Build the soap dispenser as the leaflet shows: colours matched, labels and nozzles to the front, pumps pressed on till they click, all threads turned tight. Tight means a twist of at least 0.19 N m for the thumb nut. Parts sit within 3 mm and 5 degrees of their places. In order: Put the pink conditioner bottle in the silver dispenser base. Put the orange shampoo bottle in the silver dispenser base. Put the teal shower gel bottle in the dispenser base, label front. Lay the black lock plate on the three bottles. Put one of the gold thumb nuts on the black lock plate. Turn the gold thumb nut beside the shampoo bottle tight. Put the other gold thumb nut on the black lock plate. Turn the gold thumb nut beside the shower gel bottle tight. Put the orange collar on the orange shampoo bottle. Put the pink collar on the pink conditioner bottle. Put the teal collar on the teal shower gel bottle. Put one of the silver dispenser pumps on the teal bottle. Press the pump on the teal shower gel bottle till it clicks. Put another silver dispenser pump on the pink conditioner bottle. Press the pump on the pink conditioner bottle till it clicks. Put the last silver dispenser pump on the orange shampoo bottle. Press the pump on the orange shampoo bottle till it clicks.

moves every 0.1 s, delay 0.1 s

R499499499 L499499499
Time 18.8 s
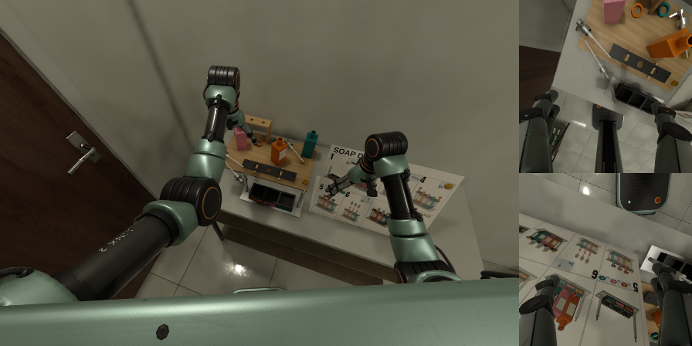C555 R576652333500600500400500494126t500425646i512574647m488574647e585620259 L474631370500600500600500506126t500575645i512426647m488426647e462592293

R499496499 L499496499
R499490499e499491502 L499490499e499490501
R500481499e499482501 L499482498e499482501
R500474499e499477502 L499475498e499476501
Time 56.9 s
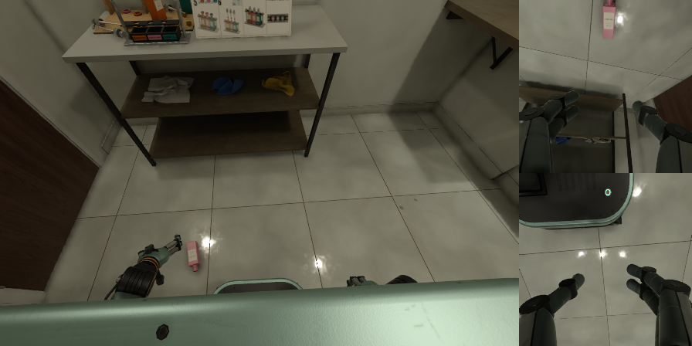C555 R572680254500600500494500600060t500461645i512538646m488538646e601590187 L410687298482576562404500473076t500547646i512454647m488454647e417612188

R500522501e498522500 L500522500e500521500
R499525501e495525499 L500525500e502523501
R499527500e494526498 L500527500e502524501
R500525499e497524499 L500525500e501524501
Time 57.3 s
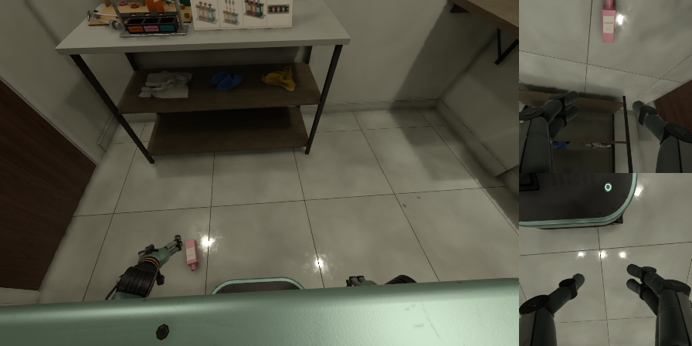C555 R572681254500600500494500600060t500461645i512538646m488538646e600590186 L410688297482576562404500473076t500547646i512454647m488454647e417611188

R500524500e499523500 L500524500e501523501
R500522500e500522500 L500522500e500522500
R500522500e500523500 L500523500e500523500
R500521500e501522500 L500521500e500522500
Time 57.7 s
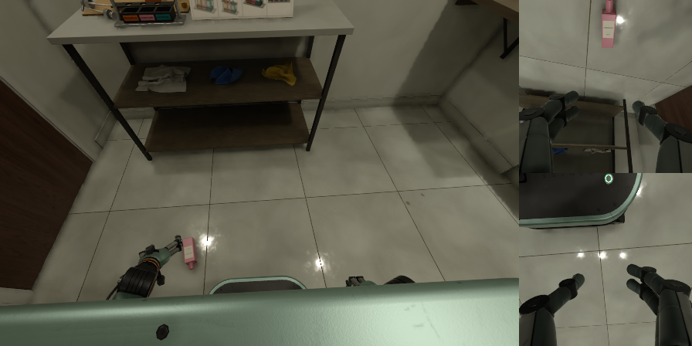C555 R572682254500600500494500600060t500461645i512538646m488538646e599591186 L410688297482576562404500473076t500547646i512454647m488454647e418612188

R500523500e500523500 L500523500e500523500
R500523500e499523500 L500523500e500523500
R500521500e501522500 L500522500e500522500
R500522500e500522500 L500522500e500522500
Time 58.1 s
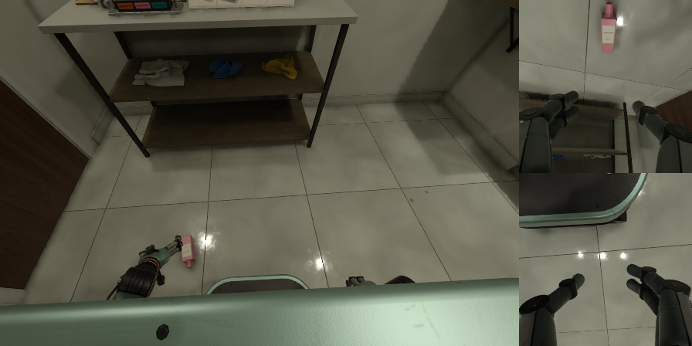C555 R572682254500600500494500600060t500461645i512538646m488538646e599591186 L410688297482576562404500473076t500547646i512454647m488454647e418612188

R500522500e500522500 L500522500e500522500
R500521500e500521500 L500521500e500521500
R500519500e501520500 L500519501e500521500
R500520500e501521500 L500520500e499521500
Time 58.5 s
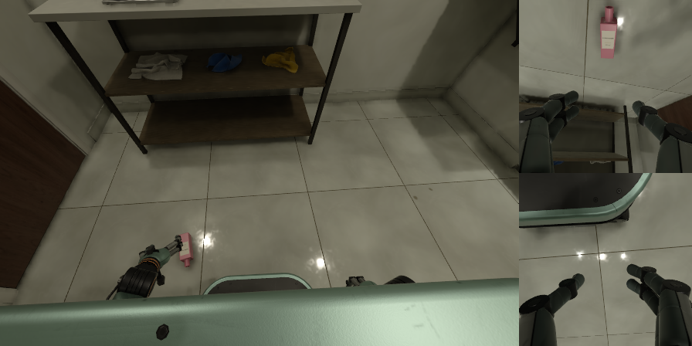C555 R572682254500600500494500600060t500461645i512538646m488538646e599591186 L410688297482576562404500473076t500547646i512454647m488454647e418612188

R500522500e499523500 L500522500e500522500
R500522500e500522500 L500522500e500522500
R500523500e499523500 L500523500e500523500
R500521500e501522500 L500521500e500522500
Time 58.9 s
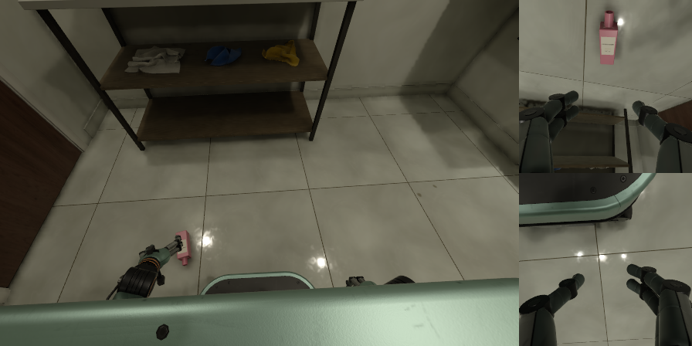C555 R572682254500600500494500600060t500461645i512538646m488538646e599591186 L410688297482576562404500473076t500547646i512454647m488454647e418612188

R500521500e500522500 L499522500e500522500
R500520500e501521500 L499521500e500521500
R500521500e500522500 L500521500e500521500
R500521500e500522500 L500521500e500522500
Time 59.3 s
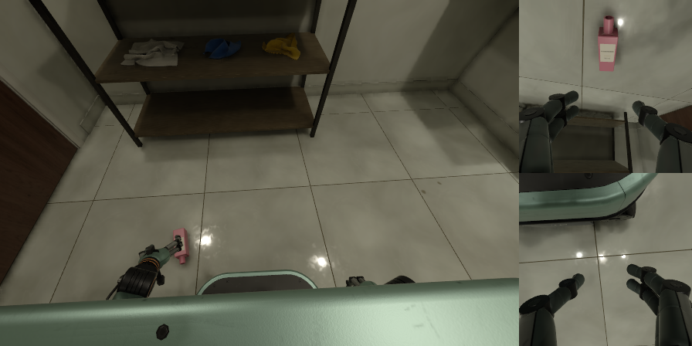C555 R572682254500600500494500600060t500461645i512538646m488538646e599591186 L409688297482576562404500473076t500547646i512454647m488454647e417612188

R500521500e500522500 L500521500e500522500
R500521500e501521500 L500521500e500522500
R500521500e501521500 L500521500e500522500
R500522500e499522500 L500522500e501522500
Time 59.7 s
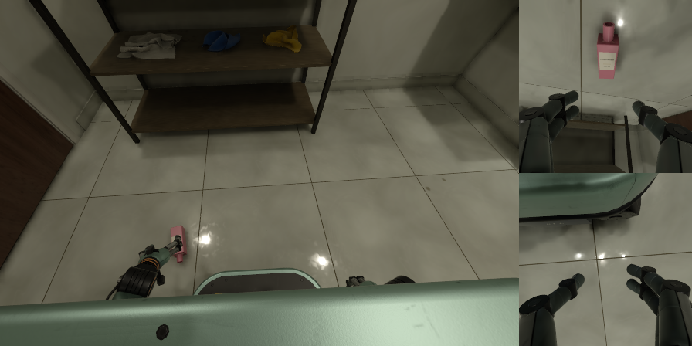C555 R572682254500600500494500600060t500461645i512538646m488538646e599591186 L409688297482576562404500473076t500547646i512454647m488454647e417612188

R500521500e500522500 L500521500e500522500
R500521500e500522500 L500521500e500522500
R500521500e501522500 L500521500e500522500
R500519500e502521501 L500519500e499521499
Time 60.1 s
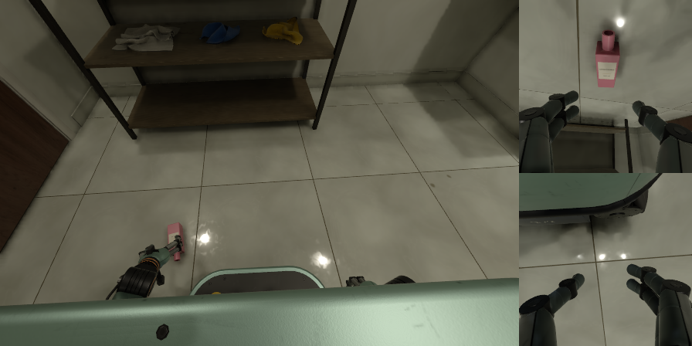C555 R572682254500600500494500600060t500461645i512538646m488538646e599591186 L409688297482576562404500473076t500547646i512454647m488454647e417612188

R500516500e506518502 L500516500e498520499
R500512500e506514502 L500512500e498516499
R500508500e503510501 L500508500e499510499
R500504501 L500504500
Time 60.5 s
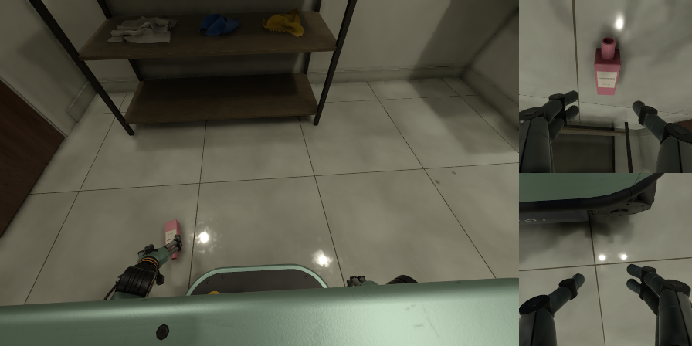C555 R572680254500600500494500600060t500461645i512538646m488538646e601590187 L410686297482576562404500473076t500547646i512454647m488454647e417612188

hold
hold
hold
L500504501
L499508501
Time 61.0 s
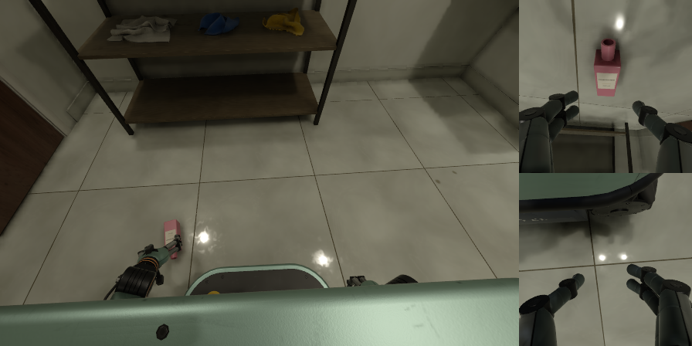C555 R572680254500600500494500600060t500461645i512538646m488538646e601591187 L410687297482576562404500473076t500547646i512454647m488454647e417612188

L499515501499500500500
L499520501
L499525501498499500500
L498526502
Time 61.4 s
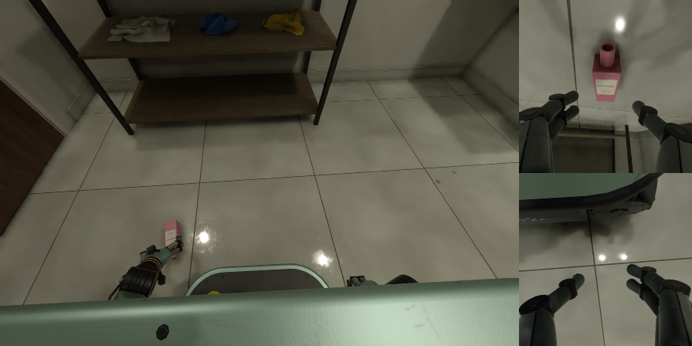C555 R572680254500600500494500600060t500461645i512538646m488538646e601591187 L409692298482577562404500473076t500547646i512454647m488454647e419614190

L497523506
L497519509
L497516511
L497515511
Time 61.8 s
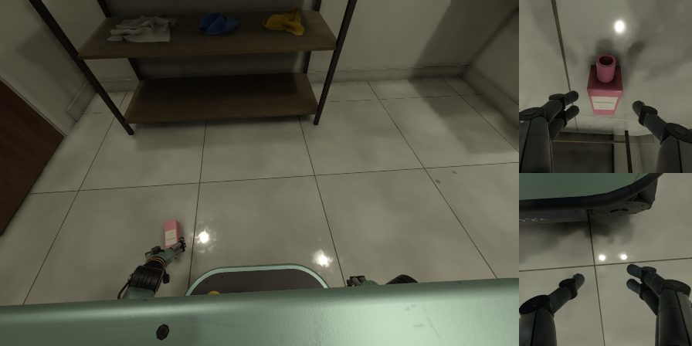C555 R572680254500600500494500600060t500461645i512538646m488538646e601591187 L408702300482577561404499472076t500547646i512454647m488454647e421618195

L497515511
L497515512
L497513511
L497512510
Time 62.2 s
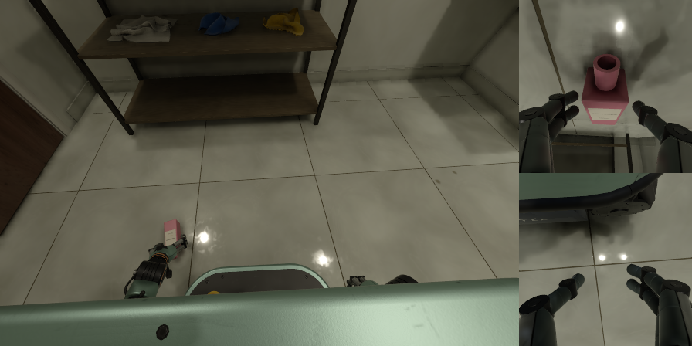C555 R572680254500600500494500600060t500461645i512538646m488538646e601591187 L407708305482578560404499472076t500547646i512454647m488454647e422621202

L497509507
L498506505
hold
L500501501
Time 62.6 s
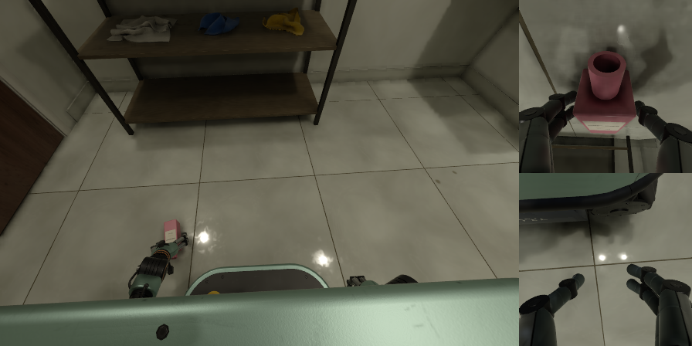C555 R572680254500600500494500600060t500461645i512538646m488538646e601591187 L406712308482577561404499472076t500547646i512454647m488454647e423623206

hold
Lt500492500i500508500m500508500
Lt500488500i500512500m500512500
Li500512500m500512500
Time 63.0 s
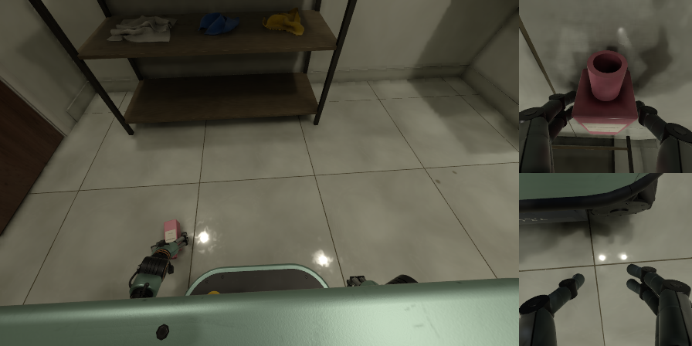C555 R572680254500600500494500600060t500461645i512538646m488538646e601591187 L406712308482578560404499472074t500546646i512455647m488455647e423623207

Lt500489500i500512500m500512500
Lt500488500i500512500m500512500
Lt500487500i500512500m500512500
Lt500495498i500503499m500503499
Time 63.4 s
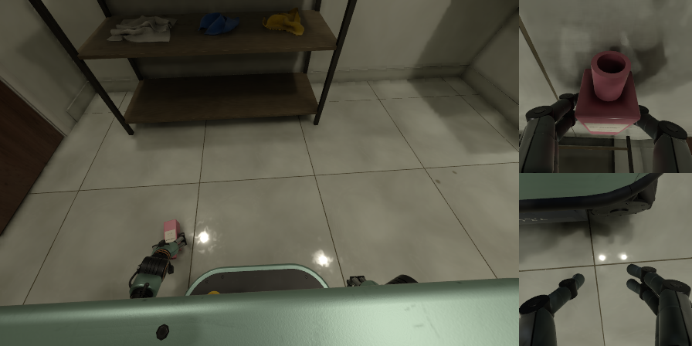C555 R572680254500600500494500600060t500461645i512538646m488538646e601591187 L406712308482578560404499472048t500534646i512468647m488468647e423623207

Lt500485495i500509497m500510497
Lt500476492i500516495m500516495
Lt500475492i500519495m500519495
Lt500475492i500520495m500520495
hold
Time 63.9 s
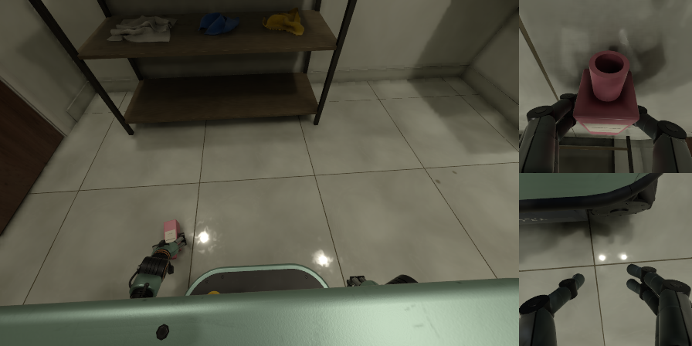C555 R572680254500600500494500600060t500461645i512538646m488538646e601591187 L406712308482578560404499472046t500532645i512469647m488469647e423623207

Lm500520494
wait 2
L500493500
L500485500
L500472500
L500462500
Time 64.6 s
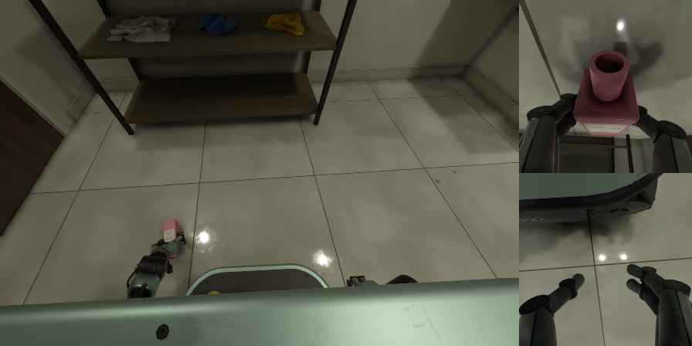C555 R572680254500600500494500600060t500461645i512538646m488538646e601591187 L406708308482578560404499472046t500532645i512469647m488469647e422623205

L500455500
L500457500
L500466500500500499500
L500478500
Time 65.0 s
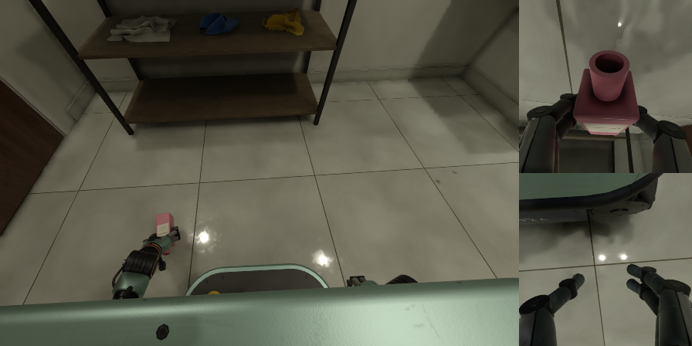C555 R572680254500600500494500600060t500461645i512538646m488538646e601591187 L406691308482578560404499472046t500532645i512469647m488469647e417619199

L499489500
hold
hold
hold
hold
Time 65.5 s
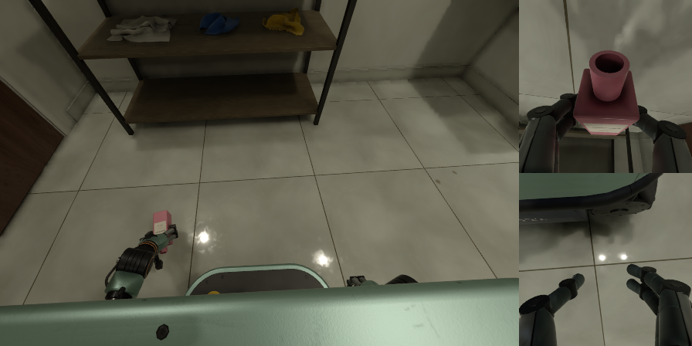C555 R572680254500600500494500600060t500461645i512538646m488538646e601591187 L406687308482578560404500472046t500532645i512469647m488469647e414617197

R500499500 L500499500
R500497500 L500496500
R500493500e500494500 L500493500e501494500
R500489500e498489499 L500490500e502490501
R500486500e497486499 L500486500e502486501
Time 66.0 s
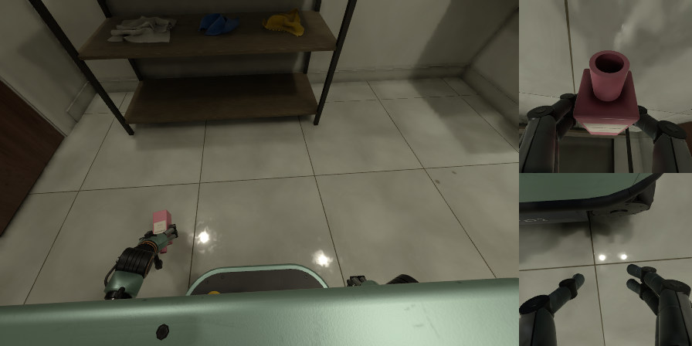C555 R572680254500600500494500600060t500461645i512538646m488538646e602591187 L406687308482578560404500472046t500532645i512469647m488469647e414618197

R500484500e499484499 L500483500e501484500
R500480500e500480500 L500480500e501481500
R500477500e501477500 L500477500e501479500
R500474500e503475501 L500474500e500477499
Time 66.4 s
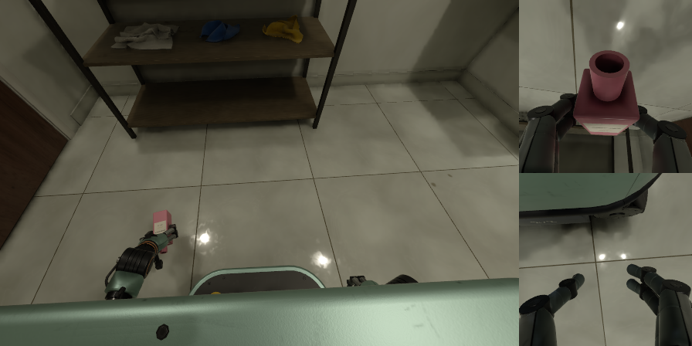C555 R572680254500600500494500600060t500461645i512538646m488538646e601592187 L406687308482578560404500472046t500532645i512469647m488469647e414618197

R500471500e507472502 L500470500e498476499
R500473500e505475502 L500473500e499477499
R500477500e501477500 L500477500e500478500
R500478500e498478499 L500479500e501478500
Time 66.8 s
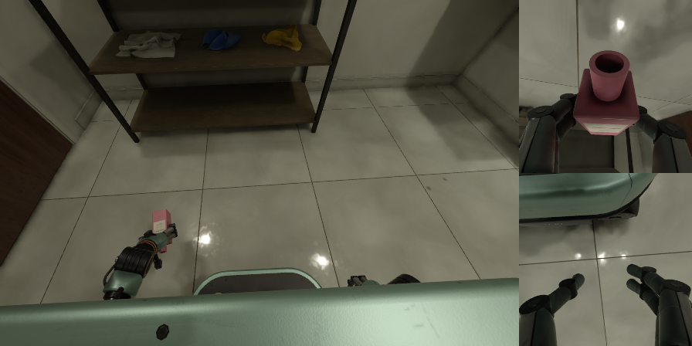C555 R572678254500600500494500600060t500461645i512538646m488538646e603591187 L406685308482578560404500472046t500532645i512469647m488469647e413618197

R500477500e500477500 L500477500e501477500
R500476500e501477500 L500476500e500477500
R500478500e499478499 L500478500e501478500
R500478500e499478499 L500478500e501478500
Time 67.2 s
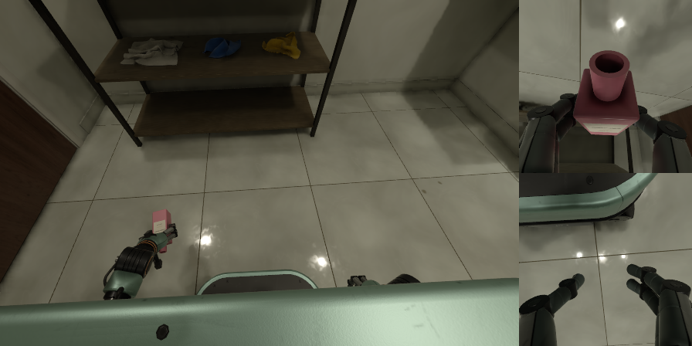C555 R572678254500600500494500600060t500461645i512538646m488538646e603591187 L406685308482578560404500472046t500532645i512469647m488469647e413618197

R500477500e500477500 L500476500e500478500
R500477500e500477500 L500476500e500478500
R500477500e501477500 L500477499e500478500
R500477500e500478500 L500478500e501478500
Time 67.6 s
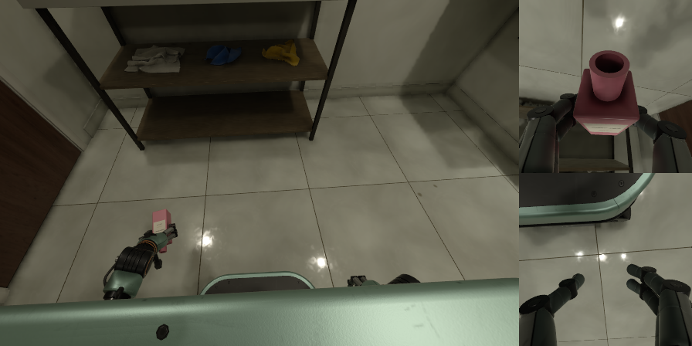C555 R572678254500600500494500600060t500461645i512538646m488538646e603591187 L406685308482578560404500472046t500532645i512469647m488469647e413618197

R500478500e499478500 L500478500e501478500
R500478500e500478500 L500477500e500478500
R500477500e501477500 L500477500e500478500
R500478500e500478500 L499478500e500479500
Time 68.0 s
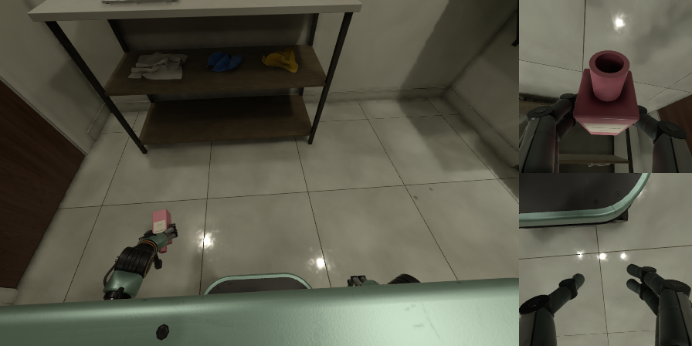C555 R572678254500600500494500600060t500461645i512538646m488538646e603591187 L406685308482578560404500472046t500532645i512469647m488469647e413618197

R500479500e499479499 L500479500e501479500
R500479500e498479499 L500478500e501479500
R500477500e500478500 L500477500e501478500
R500477500e500478500 L500478500e501478500
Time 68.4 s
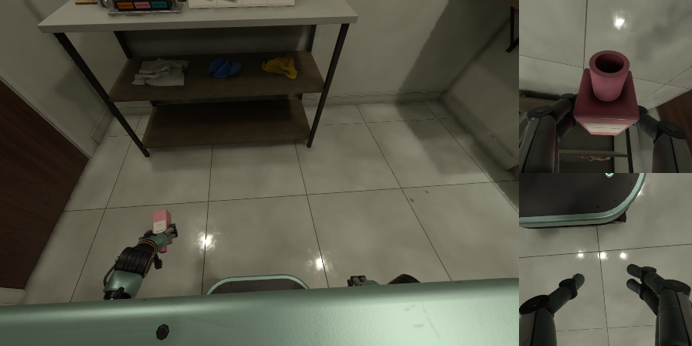C555 R572679254500600500494500600060t500461645i512538646m488538646e603591187 L406685308482578560404500472046t500532645i512469647m488469647e413618197

R500476500e501477500 L500476500e500477500
R500478500e499478499 L500478500e501478500
R500477500e500477500 L500476500e500477500
R500477500e500477500 L500477500e501478500
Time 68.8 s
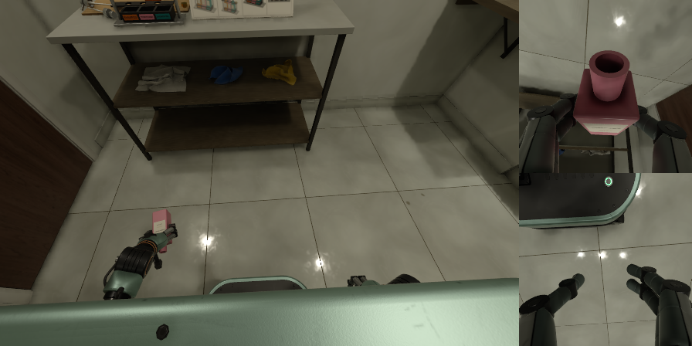C555 R572678254500600500494500600060t500461645i512538646m488538646e603591187 L406686308482578560404500472046t500532645i512469647m488469647e413618197

R500477500e501477500 L500476500e500478500
R500477500e501477500 L499477500e500478500
R500478500e500478500 L499478500e500478500
R500478500e499479499 L500479500e501479500
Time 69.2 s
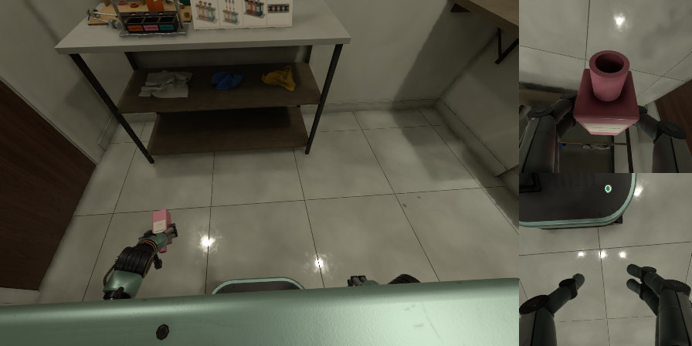C555 R572678254500600500494500600060t500461645i512538646m488538646e603591187 L406685308482578560404500472046t500532645i512469647m488469647e413618197

R500477500e500478500 L500477500e501478500
R500477500e500478500 L500477500e501478500
R500477500e499477500 L500477500e501477500
R500477500e499478500 L500477500e501478500
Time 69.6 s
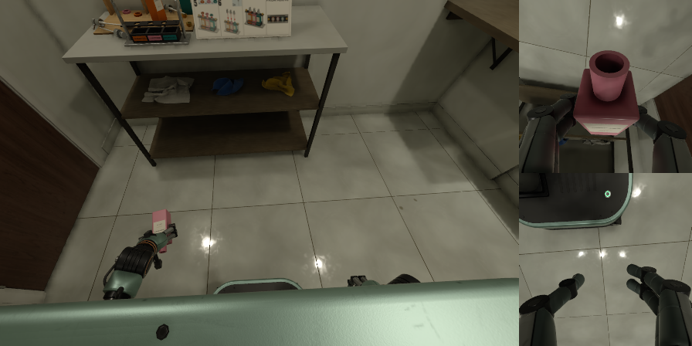C555 R572678254500600500494500600060t500461645i512538646m488538646e603591187 L406685308482578560404500472046t500532645i512469647m488469647e413618197

R500478500e499478500 L500477500e501478500
R500478500e499478500 L500477500e501478500
R500478500e498478499 L500478499e502478500
R500480500e495480498 L500481500e503478501
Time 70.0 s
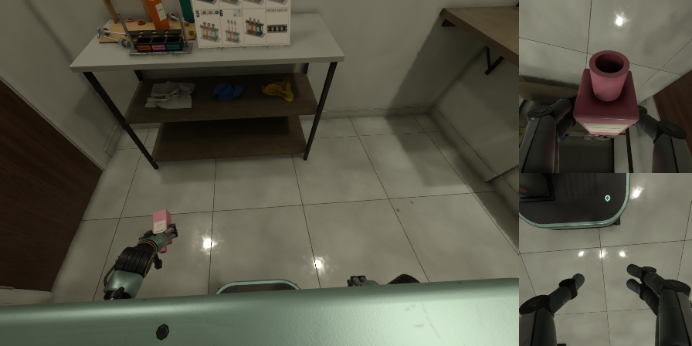C555 R572679254500600500494500600060t500461645i512538646m488538646e603591187 L406686308482578560404500472046t500532645i512469647m488469647e413618197

R500485500e494484498 L500485500e503482501
R500488500e496488499 L500487500e502487501
R500491500e499491500 L500490500e501491500
R500494500 Li500521494
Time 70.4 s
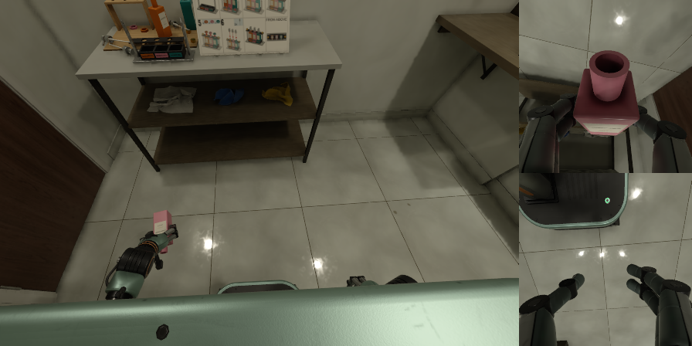C555 R572680254500600500494500600060t500461645i512538646m488538646e601591187 L406687308482578560404500472046t500532645i512469647m488469647e414618198

hold
hold
L500498500
hold
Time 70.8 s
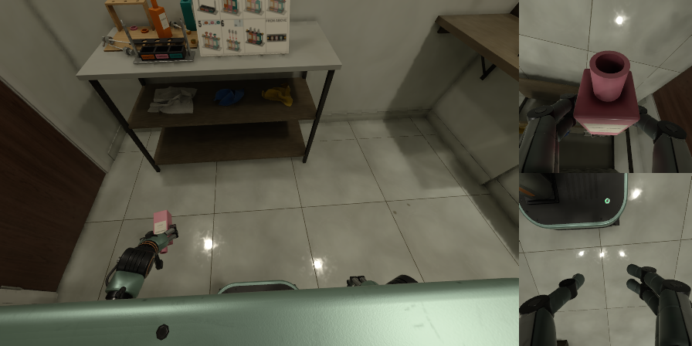C555 R572680254500600500494500600060t500461645i512538646m488538646e601591187 L406687308482578560404500472046t500532645i512469647m488469647e414617198

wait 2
R500496500e499497499 L500496500e501497500
R500492500e499492499 L500491500e501492500
R500487500e499488500 L500487500e501487500
R500483500e499484500 L500483500e501484500
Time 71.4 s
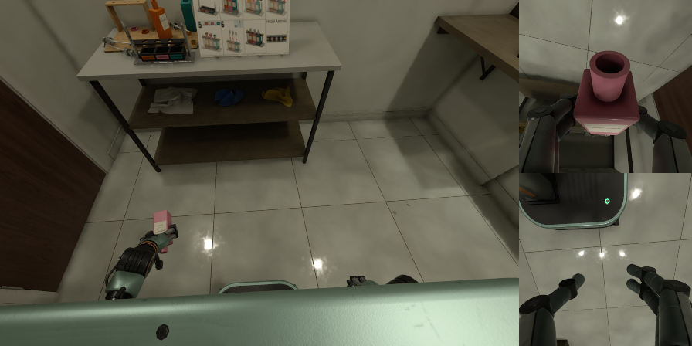C555 R572680254500600500494500600060t500461645i512538646m488538646e601591187 L406687308482578560404500472046t500532645i512469647m488469647e414617197

R500479500e500480500 L500479500e500480500
R500475500e502476501 L500475500e499478500
R500472500e506474502 L499472500e498477499
R500474500e505475502 L500473500e498477499
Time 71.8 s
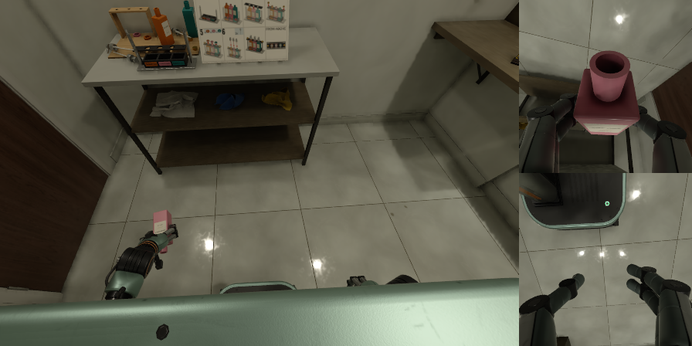C555 R572680254500600500494500600060t500461645i512538646m488538646e602590187 L406687308482578560404500472046t500532645i512469647m488469647e414617197

R500475500e503476501 L500475500e499478499
R500477500e500478500 L500478499e501478500
R500477500e499477500 L500477500e501477500
R500477500e499477499 L500477500e501477500
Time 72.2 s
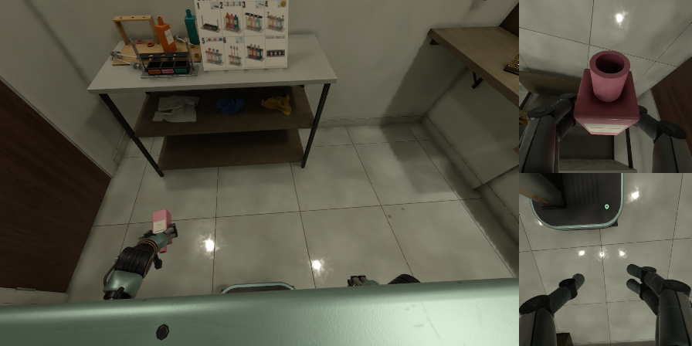C555 R572678254500600500494500600060t500461645i512538646m488538646e603589187 L406685308482578560404500472046t500532645i512469647m488469647e413617197

R500477500e500477500 L500477500e500478500
R500476500e501477500 L500476500e500478500
R500478500e500478500 L500477500e500478500
R500479500e498479499 L499479500e501479500
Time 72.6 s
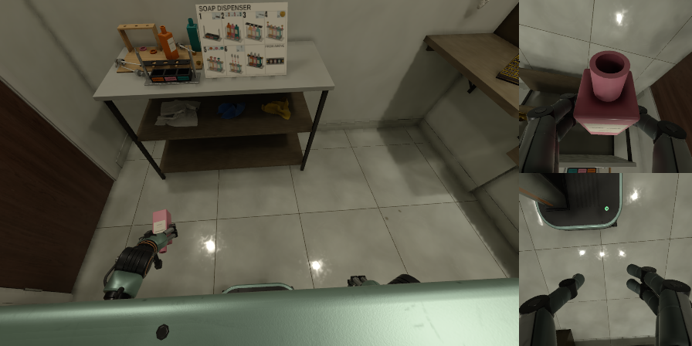C555 R572678254500600500494500600060t500461645i512538646m488538646e603590187 L406685308482578560404500472046t500532645i512469647m488469647e413617197

R500477500e499478500 L499477500e500478500
R500477500e499478500 L500477500e501478500
R500476500e501477500 L500476500e501478500
R500478500e499478500 L500478500e501479500
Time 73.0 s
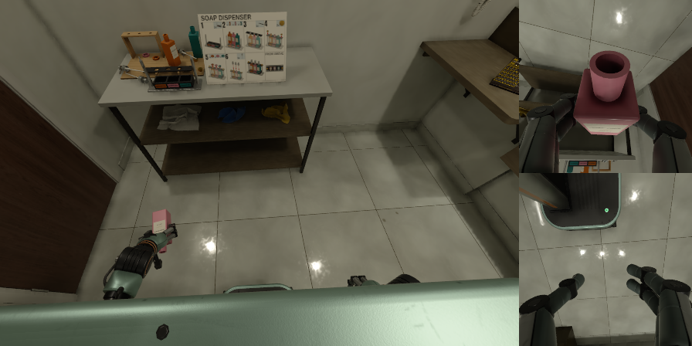C555 R572678254500600500494500600060t500461645i512538646m488538646e603590187 L406685308482578560404500472046t500532645i512469647m488469647e413617197

R500477500e500478500 L500477500e500478500
R500477500e500477500 L500476500e500478500
R500476500e501477500 L500476500e500477500
R500477500e500477500 L500477500e501478500
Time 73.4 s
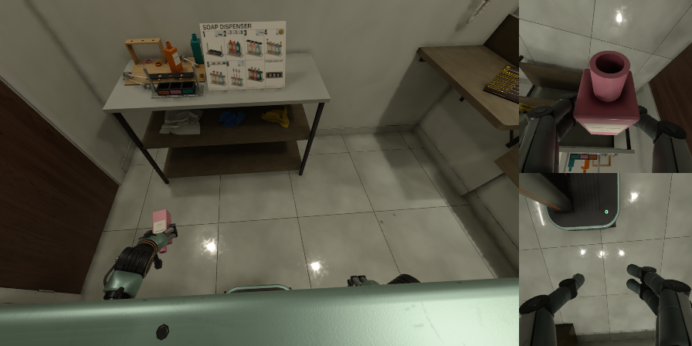C555 R572678254500600500494500600060t500461645i512538646m488538646e603590187 L406685308482578560404500472046t500532645i512469647m488469647e413617197

R500477500e499477500 L500477500e501478500
R500477500e500477500 L500477500e501478500
R500478500e499478499 L500478500e501478500
R500477500e500478500 L500477500e500478500
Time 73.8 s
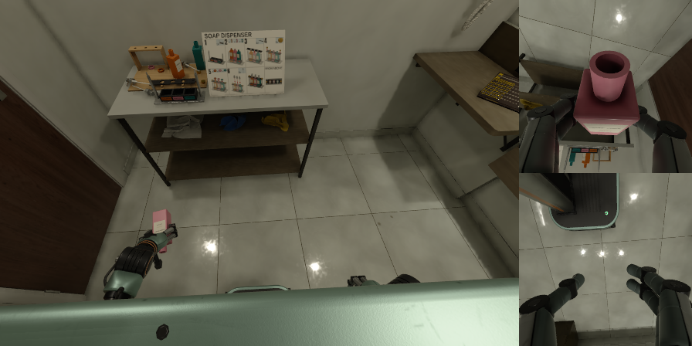C555 R572678254500600500494500600060t500461645i512538646m488538646e603590187 L406685308482578560404500472046t500532645i512469647m488469647e413617197

R500477500e499478500 L500477500e501478500
R500478500e500478500 L499477499e500478500
R500477500e500478500 L500477499e500478500
R500479500e498479499 L500479500e501479500
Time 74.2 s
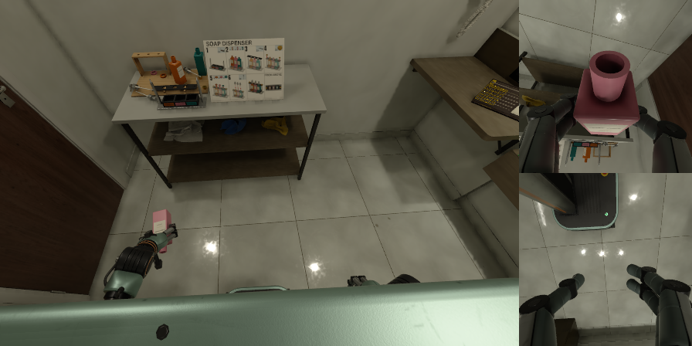C555 R572679254500600500494500600060t500461645i512538646m488538646e603590187 L406685308482578560404500472046t500532645i512469647m488469647e413617197

R500482500e494482498 L500483500e503480501
R500487500e493486497 L500487500e503484502
R500491500e496491498 L500491500e502489501
L500495500
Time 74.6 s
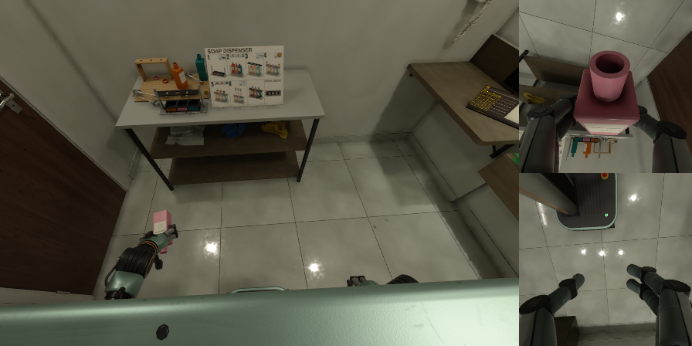C555 R572680254500600500494500600060t500461645i512538646m488538646e601591187 L406687308482578560404500472046t500532645i512469647m488469647e414617197

hold
hold
hold
L499498500501497498500
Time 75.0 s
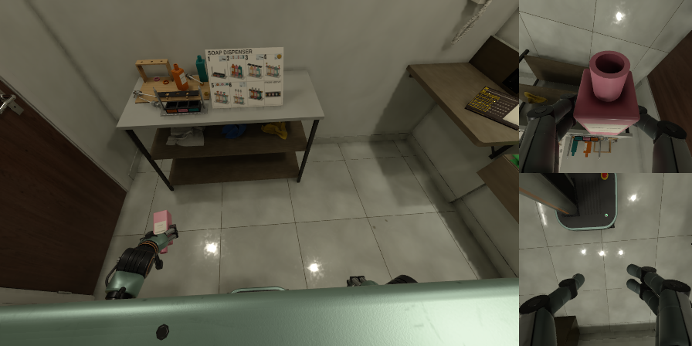C555 R572680254500600500494500600060t500461645i512538646m488538646e601591187 L406687308482578560404500472046t500532645i512469647m488469647e414617197

L499495500502492494500
L499491499504485487500
L499488498506480481500
L499487498508476478500
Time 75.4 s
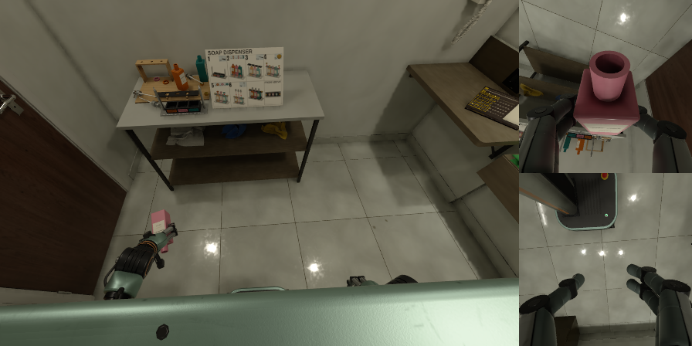C555 R572680254500600500494500600060t500461645i512538646m488538646e601591187 L405685308483578561408510462046t500532645i512469647m488469647e413616197

L499486498508474476500
L499486498508474476500
L499486498508474476500
L499486498508473475500
